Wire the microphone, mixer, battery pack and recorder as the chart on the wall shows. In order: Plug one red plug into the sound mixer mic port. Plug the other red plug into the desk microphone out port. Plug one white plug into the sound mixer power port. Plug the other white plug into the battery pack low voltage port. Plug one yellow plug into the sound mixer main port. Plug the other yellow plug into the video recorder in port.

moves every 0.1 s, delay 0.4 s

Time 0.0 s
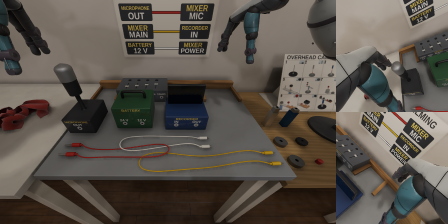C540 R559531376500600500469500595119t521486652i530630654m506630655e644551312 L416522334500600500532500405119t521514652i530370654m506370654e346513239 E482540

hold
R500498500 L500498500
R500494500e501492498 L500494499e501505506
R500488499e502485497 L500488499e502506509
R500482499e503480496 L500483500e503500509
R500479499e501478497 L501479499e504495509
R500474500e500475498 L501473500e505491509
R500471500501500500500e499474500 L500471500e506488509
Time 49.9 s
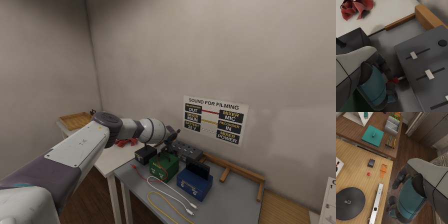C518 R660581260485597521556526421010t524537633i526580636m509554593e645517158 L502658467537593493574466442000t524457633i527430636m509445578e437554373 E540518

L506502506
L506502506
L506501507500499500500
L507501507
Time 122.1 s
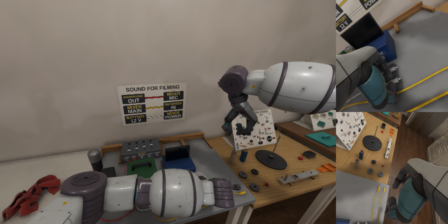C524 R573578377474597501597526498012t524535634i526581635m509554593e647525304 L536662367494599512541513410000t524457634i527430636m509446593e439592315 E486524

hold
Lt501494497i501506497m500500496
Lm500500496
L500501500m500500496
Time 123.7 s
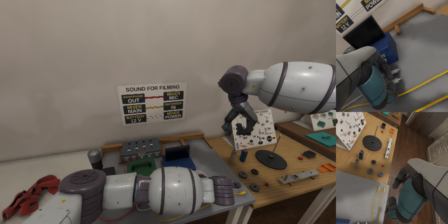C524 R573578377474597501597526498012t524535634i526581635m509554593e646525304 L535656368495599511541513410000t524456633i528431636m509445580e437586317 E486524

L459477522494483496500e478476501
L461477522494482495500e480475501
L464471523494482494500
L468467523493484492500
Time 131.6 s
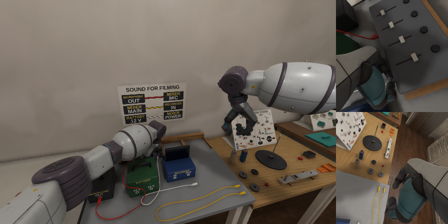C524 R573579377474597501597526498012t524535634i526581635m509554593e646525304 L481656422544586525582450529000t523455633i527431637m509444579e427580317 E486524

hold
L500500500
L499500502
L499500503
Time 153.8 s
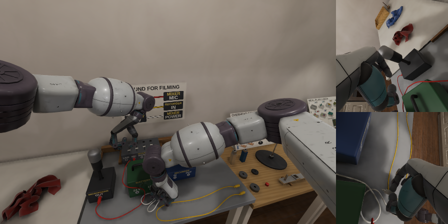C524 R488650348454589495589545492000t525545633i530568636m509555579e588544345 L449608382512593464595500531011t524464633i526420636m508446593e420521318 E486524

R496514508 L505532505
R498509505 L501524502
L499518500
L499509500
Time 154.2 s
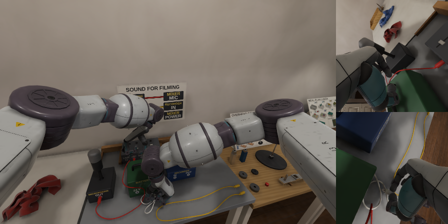C524 R483652349452586486586550509000t525544633i528568636m509555579e587547346 L458625390510592463596500527011t524464633i526420636m508446593e431536323 E486524

L500503500
hold
L500503500
R500500501
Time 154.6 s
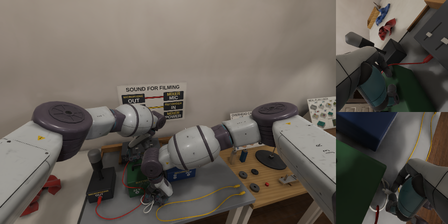C524 R483655351452586487586550509000t525544634i527568636m509555579e586548346 L458634390510593464596500527010t524464633i526420635m508446593e433541323 E486524

R500500501
R500500502
hold
hold
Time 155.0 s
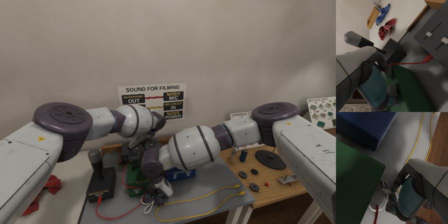C524 R483655351452586487586550509000t525544634i527568636m509555579e586548346 L458635391510593464596500527010t524464633i526420635m508446593e433541324 E486524

R499500501
hold
R500500501
hold
R500500502502499500500
R500501503504498501500 L500505500
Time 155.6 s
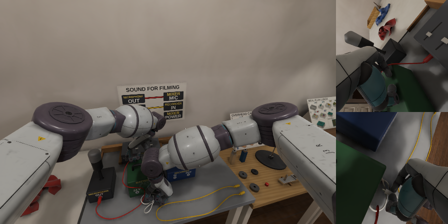C524 R483655352452586487586550509000t525544634i527568636m509555579e586548346 L458635391510593464596500527010t524464633i526420635m508446593e433541324 E486524

R500501503506498501500 L500506500i500499502
R500501503507498501500 L500507501i500499501
R500501504507498501500 L500508501t500498499i500502500m500500499
R500501505507498501500 L500509500t500496498i500504499m501500496
R500501505507498502500 L500510501i501505499
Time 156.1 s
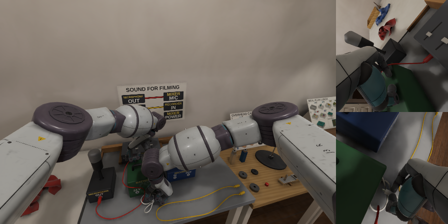C524 R483656352451587490586550513000t525544634i527568636m509555579e586548346 L458635391510593465596500527010t524464633i526420635m508446593e433541324 E486524

R500501505507498502500 L500511501t501496499m500500496
R500502504505498501500 Lm500500496
Rt501515492i503486490 Lm500500496
Lm500500496
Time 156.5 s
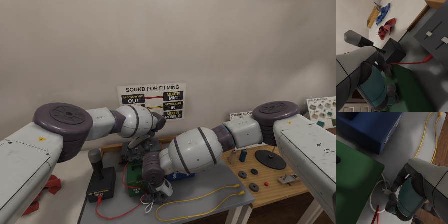C524 R483656354450586498584550521000t525544634i527568636m509555579e587548346 L458635391510593465596501528007t524461632i526421633m509446589e433542324 E486524

Lm500500496
Lt500501501i500502502m500500496
hold
Lt500502501i500501502m500499499
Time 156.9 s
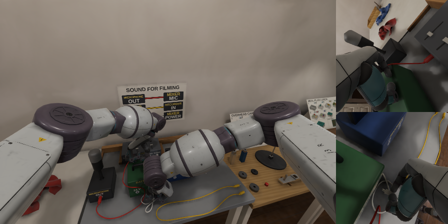C524 R482656355449586501583549525000t525544634i529568636m509555579e587548346 L458635391509593465596501528005t524459631i527422632m509446585e433542324 E486524

R500502504 Lt500503501i500500502m500499501
Lm500500503
Lm500500505
Lt500503502m500501505
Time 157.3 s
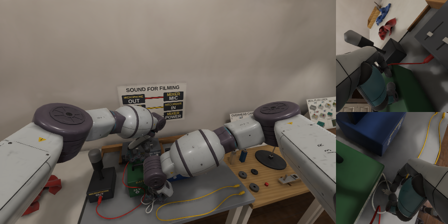C524 R482656355449586501583549525000t525544634i529568636m509555579e587548346 L458635391509593465596501528005t524459631i527422632m509446581e433542324 E486524

Lm500500504
hold
R499501505498501500500 L501511502
R498501507496502499500 L501512502
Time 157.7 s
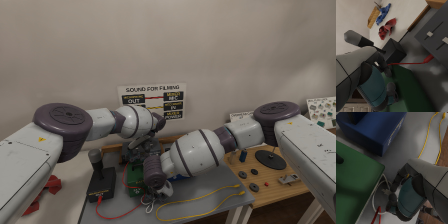C524 R482656355449586501583549525000t525544634i529568636m509555579e587548346 L458635391509593465596501528006t524460631i526421632m509446586e433542324 E486524

R498501508494502499500 Lt500502501
R497501508494502499500 Lm500500499
R497501509 Li500501502
R498501508 Lt500501501m500500498
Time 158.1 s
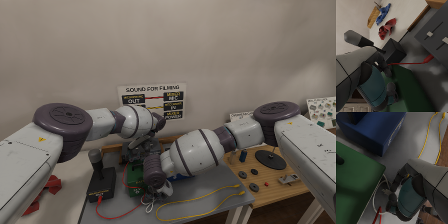C524 R482656356449586499584550523000t525544634i529568636m509555579e587548347 L458635391509593465596501528006t524460631i526421632m509445588e433542324 E486524

R498502507499501500500t501516491i501485491e497497501 L501512502i500502502m500500497
R498502506 Lm500500497
R498502505500501500500 Lm500500497
R499501505
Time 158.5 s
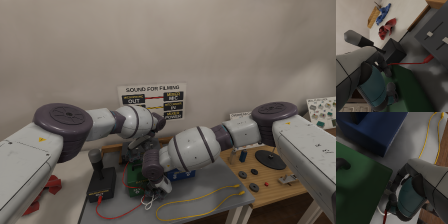C524 R481656359450587496585550518000t525544634i529568636m509555579e586548347 L458635391509593465596501528006t524460631i527421632m509445587e433542324 E486524

R499501506500501500500
R499501507
hold
hold
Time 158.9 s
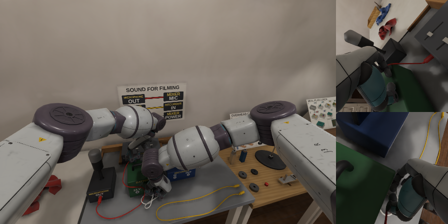C524 R481656360450586496585550517000t525544634i530568636m509555579e585548347 L458635391509593465596501528006t524460631i527421632m509445583e433542325 E486524

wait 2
R498502506500501500500t503518490i501482489
R498502508t503520489i501481488
R498501509499501500500i502480487
R497502509499501500500t505521488
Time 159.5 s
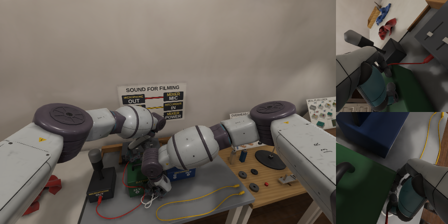C524 R481656360450586497585550517000t524544634i530568636m509555579e584548347 L458635391509593465596501528006t524460631i527421632m509445583e433542325 E486524

R497502510500501500500t505521489i504479486
R497502510500501500500
hold
hold
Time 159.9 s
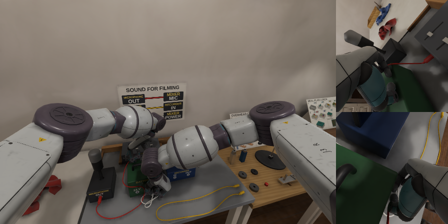C524 R480656361450586497585550515000t522545633i528569637m509555579e584548348 L458635391509593465596501528006t524460631i527421632m509445583e433542325 E486524

R498502507
hold
hold
R498502507
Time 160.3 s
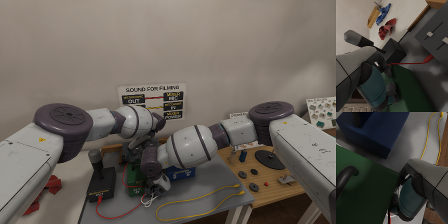C524 R480656362450586498585550514000t521546633i527569637m509555579e583548348 L458635391509593465596501528006t524460631i527421632m509445583e433542325 E486524

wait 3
R499502505500499500500
R500502503
R501502501500498500500
R501502499
R501502499
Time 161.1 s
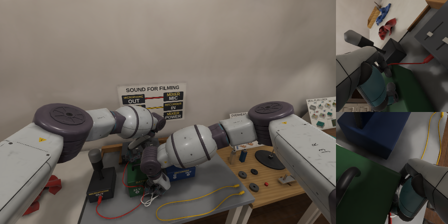C524 R480656363450586498585550514000t521546633i527569637m509555579e583548348 L458635391509593465596501528006t524460631i527421632m509445583e433542325 E486524

hold
hold
hold
R500503502
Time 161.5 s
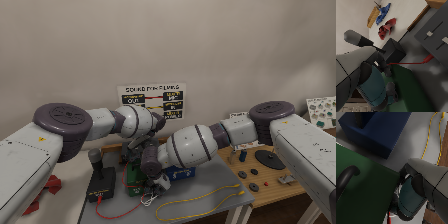C524 R480655362450586498585550516000t522545633i528568637m509555579e584548347 L458635391509593465596501528006t524460631i527421632m509445583e433542324 E486524

R499503504
R499502506
R498502508
hold
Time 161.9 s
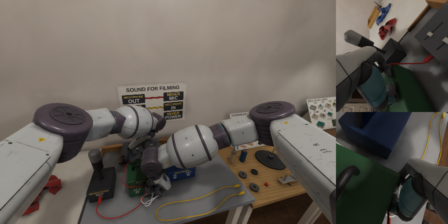C524 R480655362450586497585550516000t522545634i528568637m509555579e584548347 L458635391509593465596501528006t524460631i527421632m509445583e433542324 E486524

hold
hold
R498502506 L501509502
R498501505t505516491i503484489m500500502 L501506502
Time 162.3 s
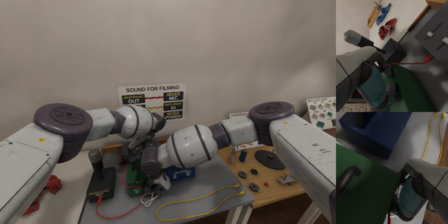C524 R480656363450586497585550516000t521545633i527568637m509555579e584548348 L458635391509593465596501528006t524460631i527421632m509445583e433542325 E486524

Rt504504497i501497495m500499507 L501502502i500501502
Rt503493501i499509498m500499511 L501500502t500501501m500500501
Rt503490502i498511499m500501509 L501500501t500503501i500499502m500501509
Rt503490502i498512500m500500507
Rt501495499i499506500m500500504 L500501500i499498501m500499508
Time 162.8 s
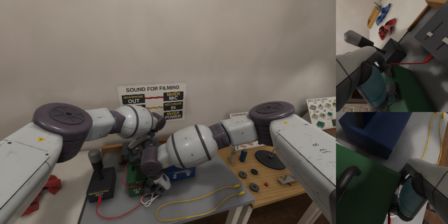C524 R480655362450587497585550516000t521545633i528568637m509555580e584548347 L458635391509593465596501528007t524461632i526421633m509445583e433542324 E486524

Rt500499499i500501500 Lm500499503
R500501499
hold
R500501499 Li500498501
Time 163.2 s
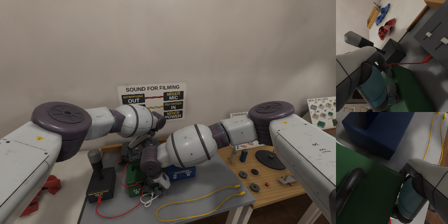C524 R480655363450586497585550516012t525536634i526581635m509555592e584548346 L458634391510593464596500527009t524463633i526421635m509446591e433541323 E486524

R500501497
R500501497
hold
Li499498501
hold
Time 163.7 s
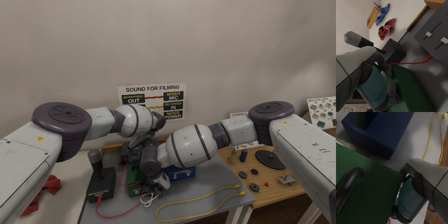C524 R480655362450586497585550516011t524536633i526580635m509554593e584548346 L458634391510593464596500527010t524464633i526421635m509446593e433541323 E486524

hold
hold
hold
hold
hold
hold
hold
Li499498502
hold
hold
hold
hold
Li499497501
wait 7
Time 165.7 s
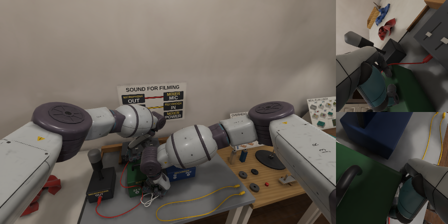C524 R480656362450586497585550516011t524536633i526580635m509554593e584548346 L458634391510593464596500527011t524464633i526420635m509446593e433541323 E486524

hold
hold
hold
hold
hold
Li499497502
hold
hold
hold
hold
hold
hold
hold
hold
hold
hold
hold
hold
hold
hold
hold
hold
Li499496501
hold
hold
hold
Li499498502
hold
hold
hold
hold
hold
hold
hold
hold
Li499498501
hold
hold
hold
hold
Li499499501
hold
hold
hold
hold
hold
hold
hold
hold
hold
hold
hold
Li500499501
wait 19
R506492498 L500491500
R513483496 L499479499
R523477496499504498500e521482494 L494466495
R530479496499509496500e522483493 L488461489501499500500i500501499
R534485498498514495500e520488493 L480458484502498500500
R535494500497517494500e517493494 L474458480502497500500
